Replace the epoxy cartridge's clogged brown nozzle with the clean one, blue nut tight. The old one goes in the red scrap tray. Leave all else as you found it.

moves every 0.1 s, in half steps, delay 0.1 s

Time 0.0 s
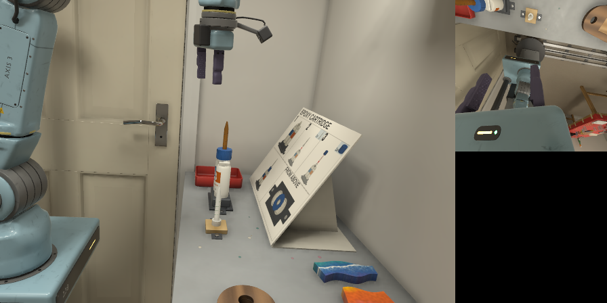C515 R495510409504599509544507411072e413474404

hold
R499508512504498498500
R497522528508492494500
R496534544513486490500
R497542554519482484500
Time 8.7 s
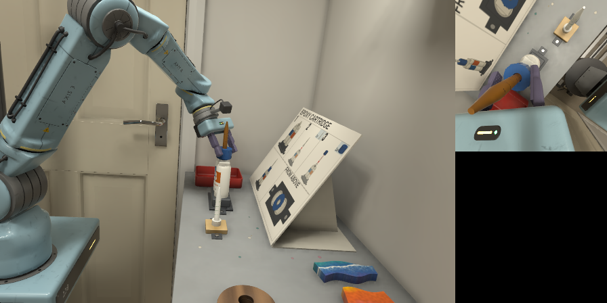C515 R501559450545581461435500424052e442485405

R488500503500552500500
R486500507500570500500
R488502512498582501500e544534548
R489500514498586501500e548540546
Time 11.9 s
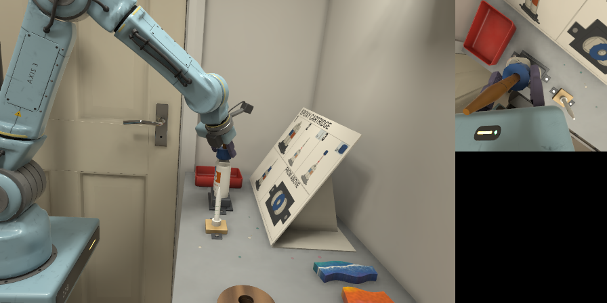C515 R509559453538581546577500436048e423476409

R500500500500500500460
R502500499500500500490
R502500499500500500490
R502500499500500500490
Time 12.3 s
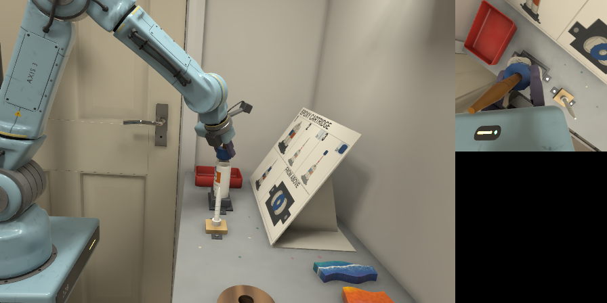C515 R508558454537581546577500437038e422476409

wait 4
R503500501500490500500
R504500503500476500500
R503500507500456500500e537512480
R502500510500436500500
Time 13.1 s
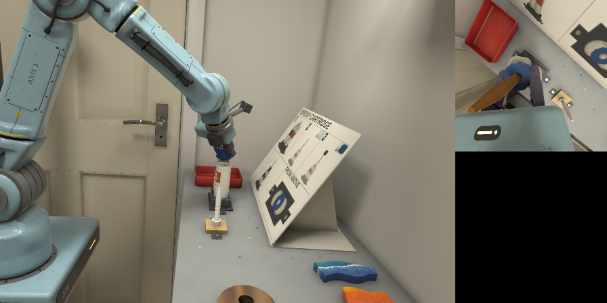C515 R508558454534581548582500443038e424477409

R500500513500420500500
R498500514500410500500
R494500516500402500500
R492500515502404499500
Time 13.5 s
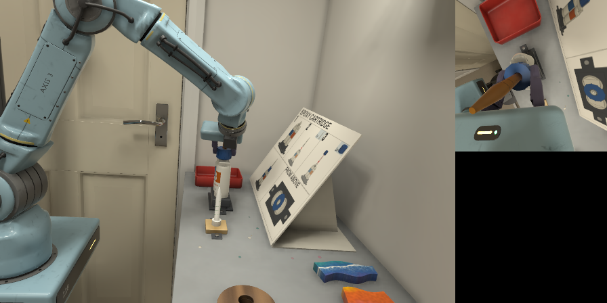C515 R508558457502581558600500497038e438482404

R488500512503404501500
R487500510503404501500
R486500507503404501500
R484500503503404501500
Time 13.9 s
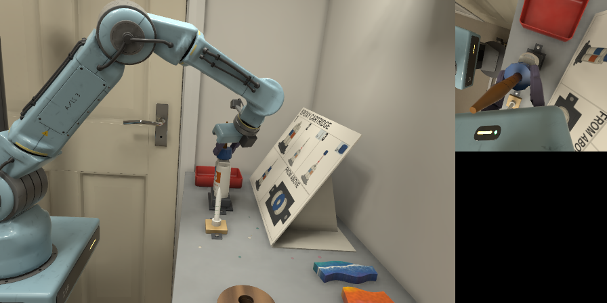C515 R506558460463581545577500564038e455493404

R485500500503406501500
R483500497503408501500
R484500494501410502500
R487500491501412502500
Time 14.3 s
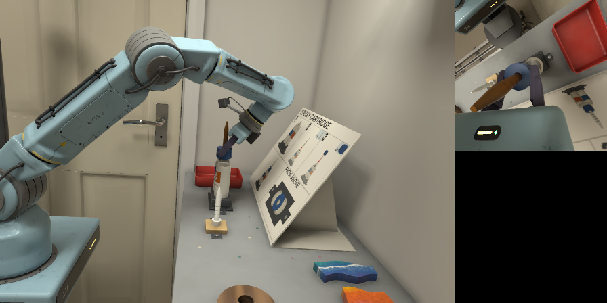C515 R502558461443581509517500599038e465503411

R489500490501414502500
R490500487501412502500
R491500485501410502500e482488528
R494500483501406502500e476480520
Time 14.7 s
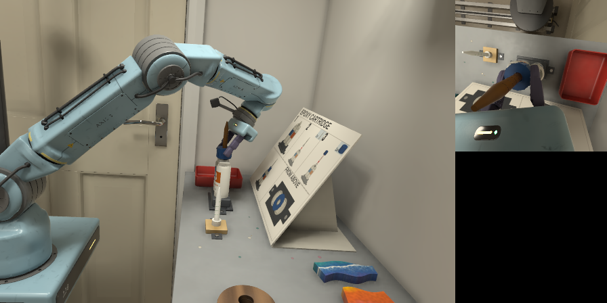C515 R500558459449581472453501588038e466505420

R496500482501406502500e469472510
R500500480501404502500e465466496
R502500481499404503500e464464484
R504500480499404503500e462462471
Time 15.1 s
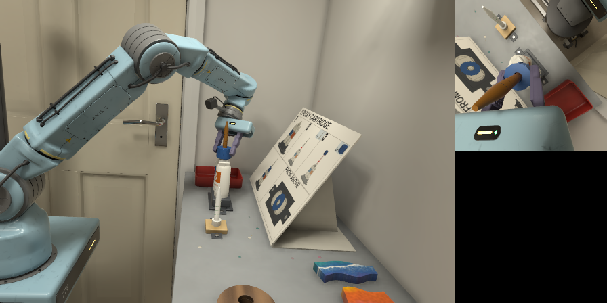C515 R498558456480581445407501536038e459499422

R508500483499404503500e460460461
R510500484499406503500e458462453
R511500486499410503500e458466449
R513500490499420503500e463472449
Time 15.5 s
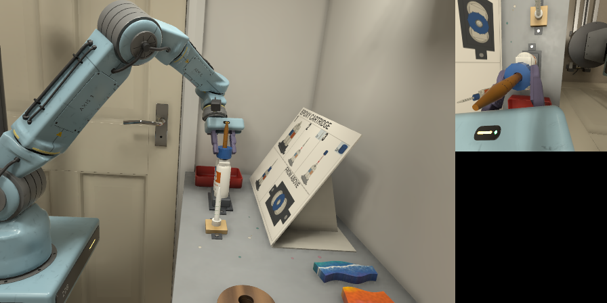C515 R500558452522581445406501465038e450490414

R510500493499438503500
R506500495499458503500
R503500496498478501500
hold
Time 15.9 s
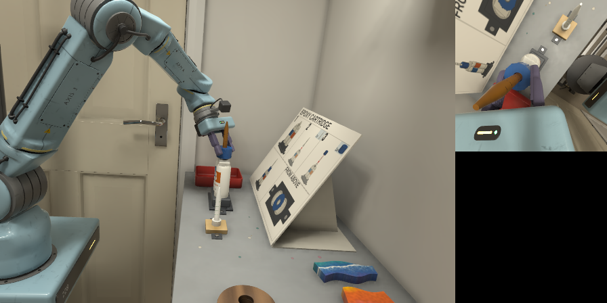C515 R502558451545581461434501425038e443485405

hold
R499500498499500503514
hold
hold
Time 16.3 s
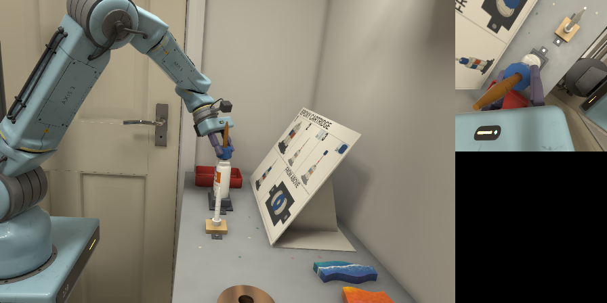C515 R502558451546581463437501422039e442485404

hold
hold
R499502498500502500500
R497502499500506500500
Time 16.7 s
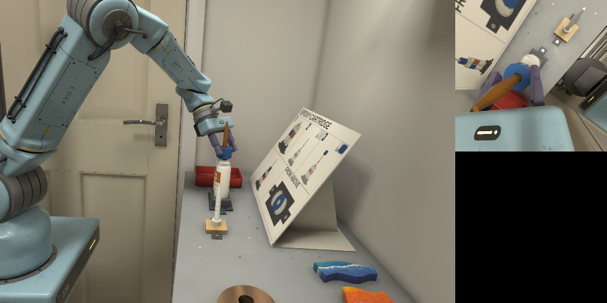C515 R502558450545581463437500423052e443485404

R493500499500520500500
R489498501500536500500
R488500503498554501500
R488500508497572499500e537526547
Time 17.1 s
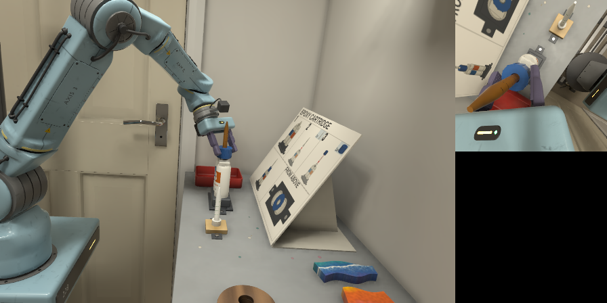C515 R500558450539581457426500433052e444486407

R488500512499582498500e544534548
R490500516500588500500e543538549
R491502519498590501500e542540547
R494502520498590501500e540540539
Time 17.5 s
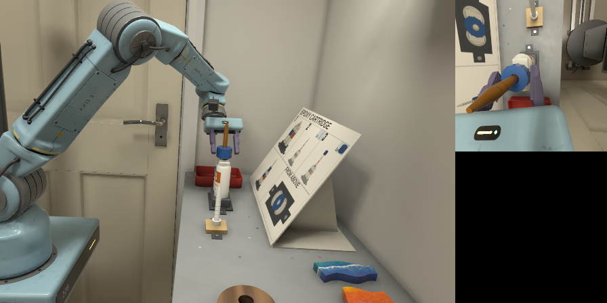C515 R498558453508581442401500486052e452492417

R498500519498590501500e539538526
R502500519500590500500e538538515
R507502519500590500500e537536503
R508500516500588500500e534532488
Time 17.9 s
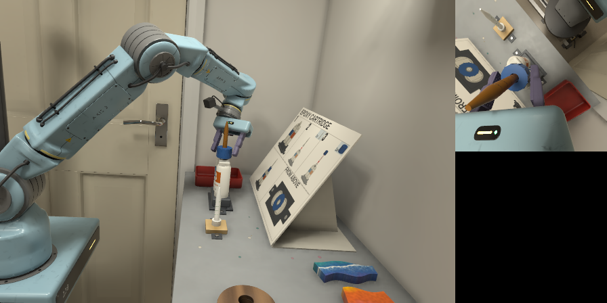C515 R497558457469581450415500552052e461501423

R511500515500590500500
R515500513500590500500
R516500510501588502500
R517500508501586502500
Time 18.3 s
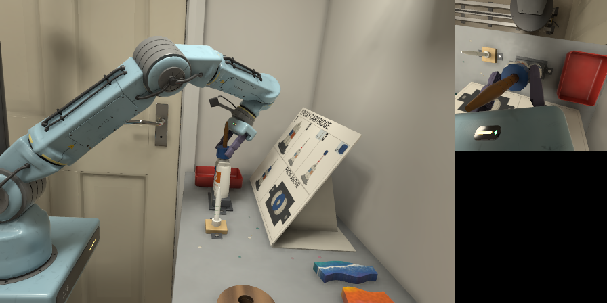C515 R500558461445581480467500594052e467506418

R518500505500586500500
R519500502499588498500
R520500500499590498500
R520500495500590500500e457456456
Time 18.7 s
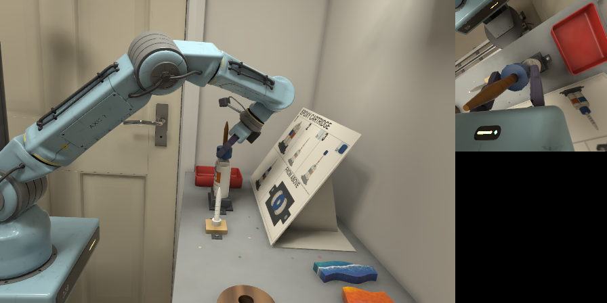C515 R504558462444581518531500595052e465503409

R518500492502590499500
R516500488501592497500
R514498487499592498500
R512500483499590498500
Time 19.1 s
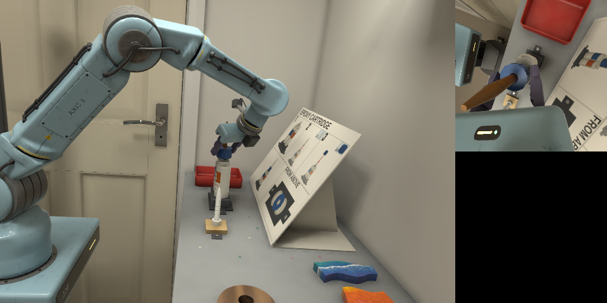C515 R508558461468581550584500554052e454493402

R509500481499590498500
R503500479499590498500
R501500479497588499500
R497500479497582499500
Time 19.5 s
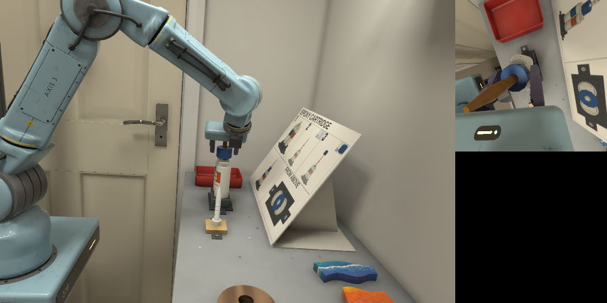C515 R510558457507581559599500488052e437482403

R493500486499566498500
R491500491499548498500
R494502496497530499500
R493500499497514499460
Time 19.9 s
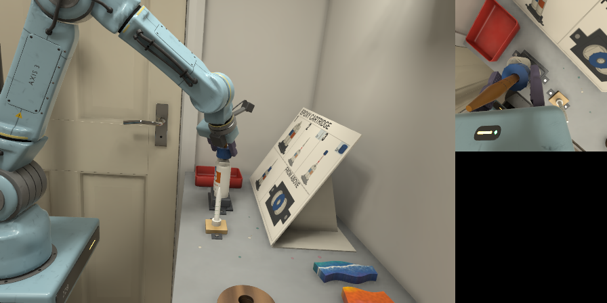C515 R509558454534581548581501441052e424477408

R496500500500504500460
R500500500500500500460
R500500500500500500461
hold
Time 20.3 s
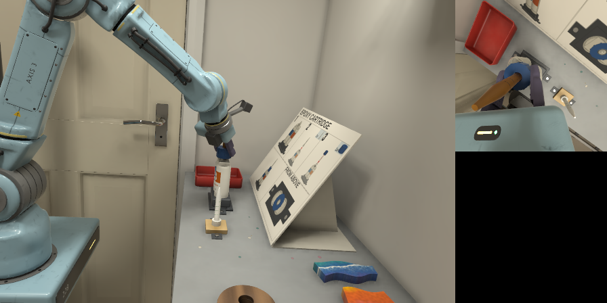C515 R508558454537581545577500436039e422476409

hold
hold
hold
R503500501499488498500
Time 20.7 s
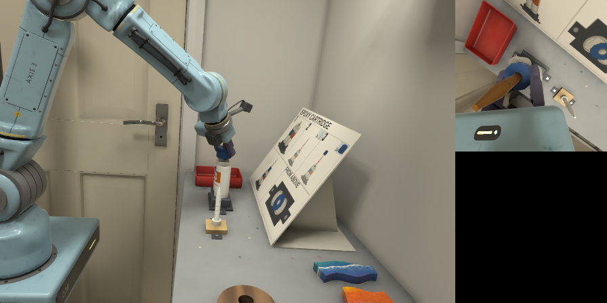C515 R508558454537581545577500436038e422476409

R502500504500474500500
R503500507500456500500
R501500511500438500500e553518475
R500500515500420500500
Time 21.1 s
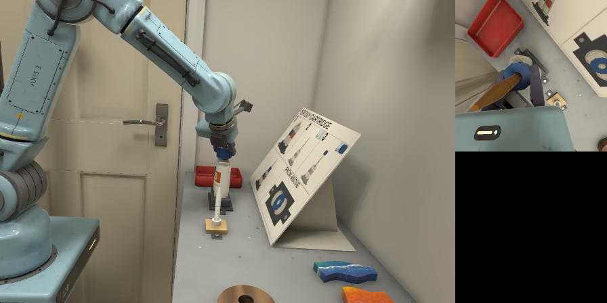C515 R508558455525581553590500457038e426477407

R497500517502408499500
R494500516502406499500
R492500515502404499500
R489500514503404501500
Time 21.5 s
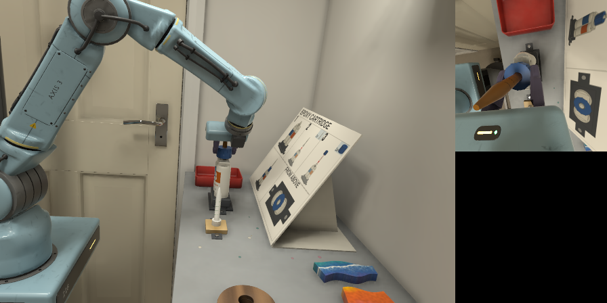C515 R508558458486581556597500524038e442485402

R485500511503402501500
R484500508503402501500
R483500506503406501500
R483500501503408501500
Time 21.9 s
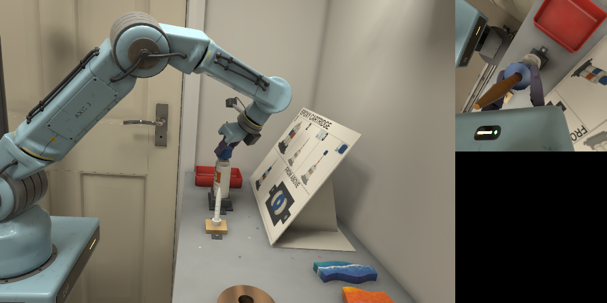C515 R505558460452582532556500583038e459497404

R484500499503408501500
R485500496501412502500
R486500493501414502500
R487500491501416502500
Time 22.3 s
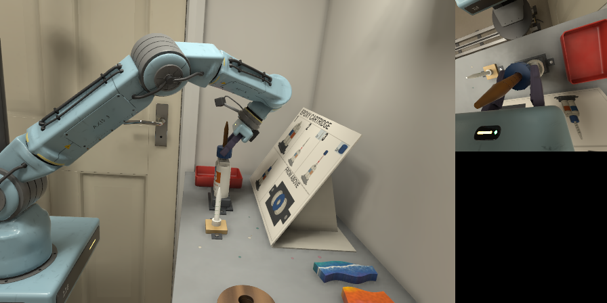C515 R501558460442581495492500600038e467505413

R488500488501414502500e492500535
R490500487501412502500
R492500484501408502500
R494500483501404502500
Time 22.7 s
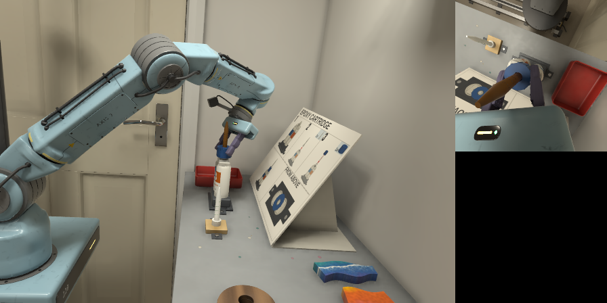C515 R499558458457581461433501574038e465505421

R498500481501404502500e465466496
R500500482499404503500e467466480
R505500482499406503500
R508500483499404503500
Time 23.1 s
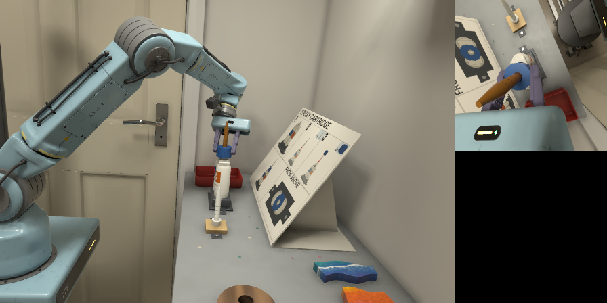C515 R498558454494581442401501511038e457497421

R510500484499404503500e459462451
R511500486499410503500e463466444
R511500490499420503500e465472448
R510500493499438503500e471480456
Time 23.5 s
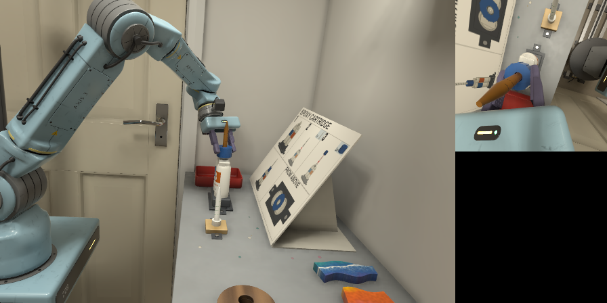C515 R500558451534581452417501444038e449489410

R507500497499458503500
R504500498499476503500
R502500499499490503500
hold
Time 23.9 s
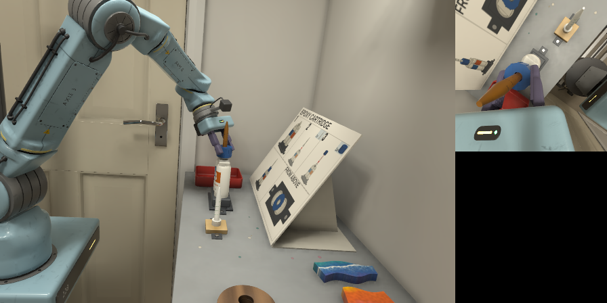C515 R502558451546581463436501423038e444486403

hold
R500500500499500503514
hold
hold
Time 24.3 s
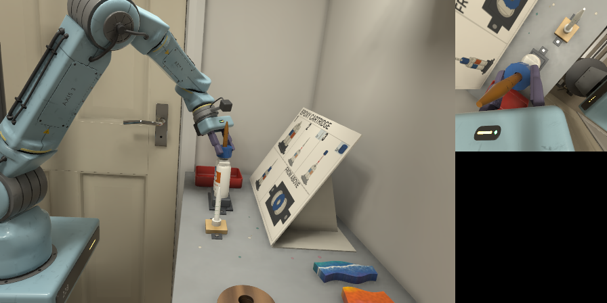C515 R502558451546581463437500423046e443486403

hold
R500500500
R499500498500502500500
R495500498500510500500
R490500498500526500500
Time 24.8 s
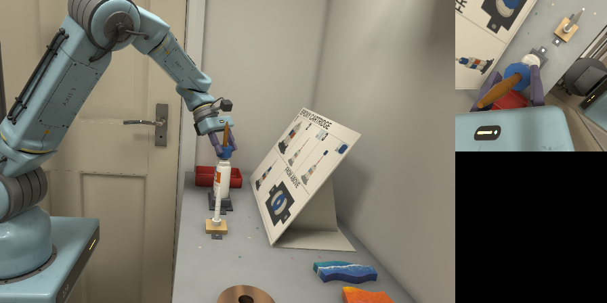C515 R502558450545581463436500423052e443486403

R489500501500544500500
R486502504498562501500e531520543
R487502510498576501500e539528550
R489500514498586501500e541534554
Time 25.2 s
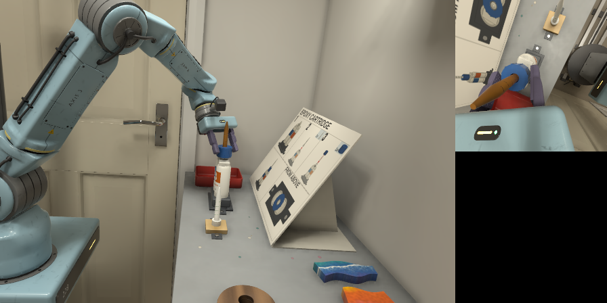C515 R499557451531581450415500447052e447488409

R491500518497590499500e541538549
R493500519497590499500e540538543
R496500520500590500500e538538533
R500500520500588500500e536538521
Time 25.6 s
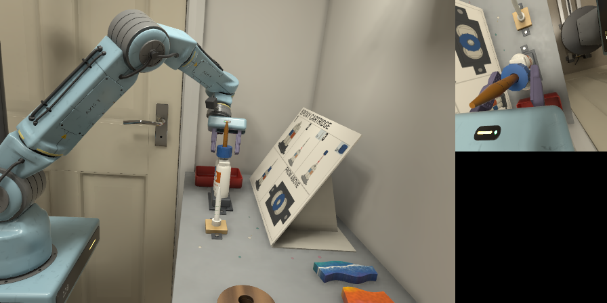C515 R497557454494581441401500511052e456496420

R504502518498588501500e537538509
R507502519498590501500
R509500515500590500500
R513500514500586500500
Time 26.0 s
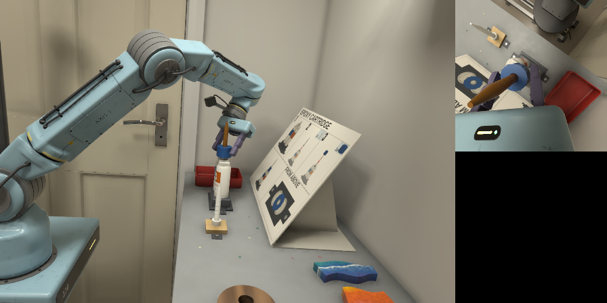C515 R498558459458581459430500571052e464503422

R514500511500584500500
R515502508500582500500
R516500506500582500500e504496447
R518498505500584500500
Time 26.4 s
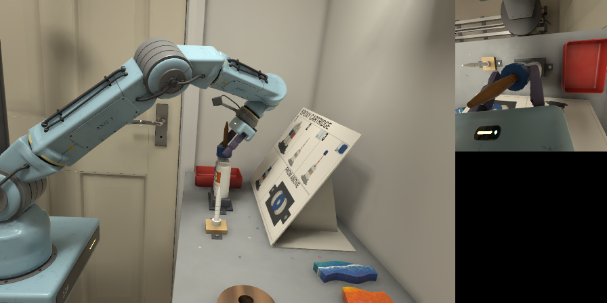C515 R501558461442581492486500599052e468506415

R519498502502586499500
R519500498502588499500
R519500493500588500500
R518500492499590498500
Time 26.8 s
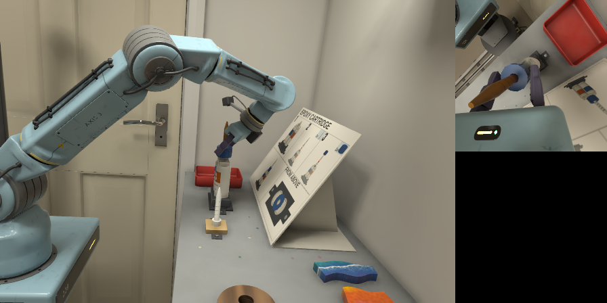C515 R505557462448581529549500587052e464501405

R516498488499592498500
R513500485499592498500
R512500483499590498500
R509500481499590498500
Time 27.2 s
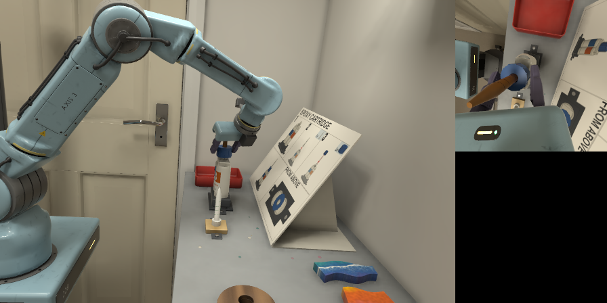C515 R509557460478581555593500537052e450489401

R505500478499590498500
R499500478499586498500
R496500482497582499500
R493500486497566499500
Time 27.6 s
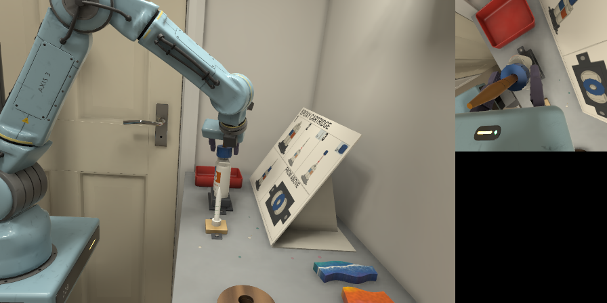C515 R510557456517581557596501471052e433480404

R491500491499546498500
R493500494499526498500
R494500501499512498460
R496500502498504501460
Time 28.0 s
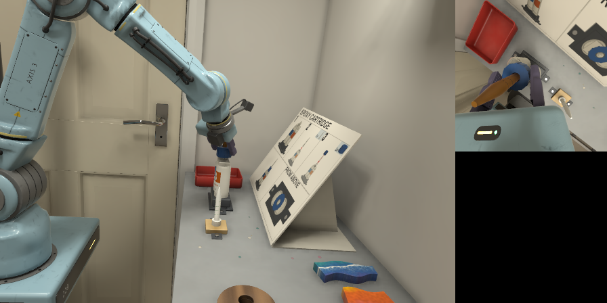C515 R509557453537581546578500438052e423476408

R498500501498500501460
R502500499500500500461
hold
hold
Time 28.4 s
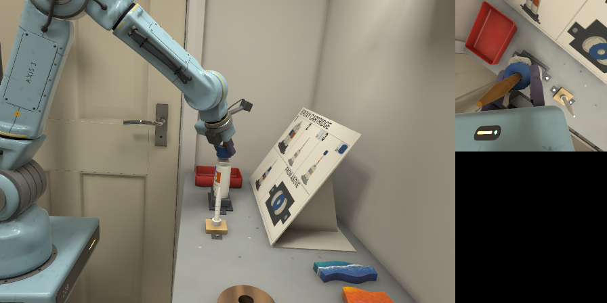C515 R508557454537581545577500436038e422476408

hold
R502500499
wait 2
R503500501500490500500
R502500504500476500500
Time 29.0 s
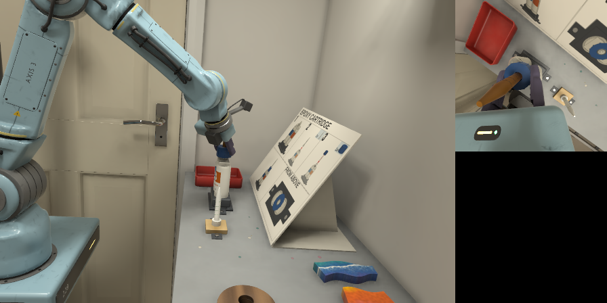C515 R508557454537581546578500437038e422476408

R503500507500456500500e534512478
R502500510500438500500e551520472
R500500513502422499500e566528471
R499500516502412499500
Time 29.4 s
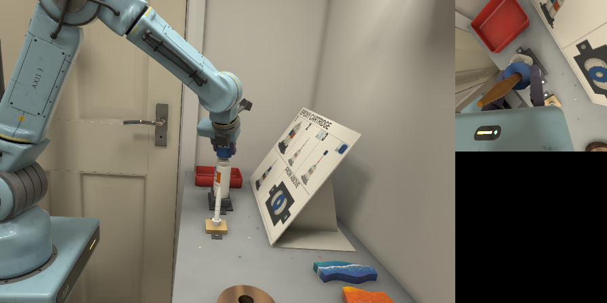C515 R508557456518581556595500470038e429479404

R494500516502408499500
R492500515502408499500
R489500514503408501500
R485500511503408501500
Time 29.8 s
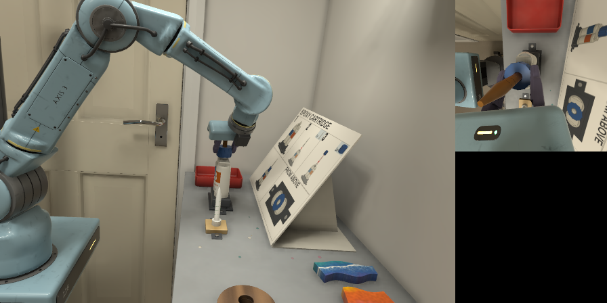C515 R507557459478582554593500537038e446487400

R485500509503408501500
R483500506503406501500
R481500502503408501500
R482500500501408502500
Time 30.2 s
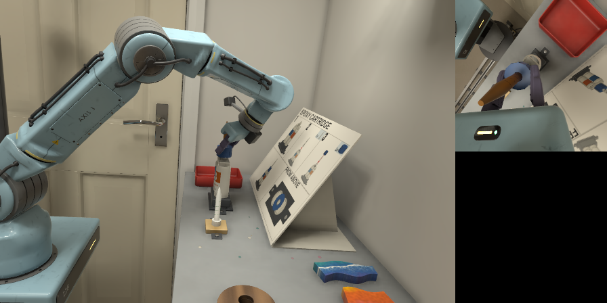C515 R504557460449582527547500588038e461499404

R483500497501412502500e533538538
R484500494502416504500
R485500492502418504500
R486500489501416502500
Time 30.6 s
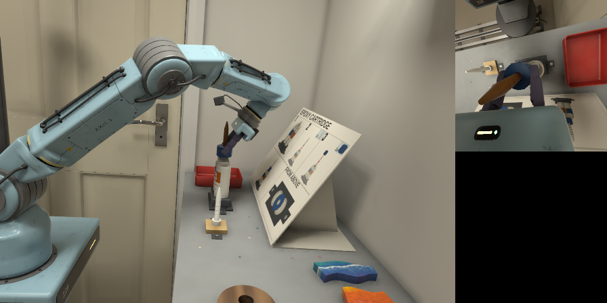C515 R501557460442581490483500599038e468506412

R487500486501412502500
R491500485501410502500
R492500484501410502500
R496500482501406502500e468468502
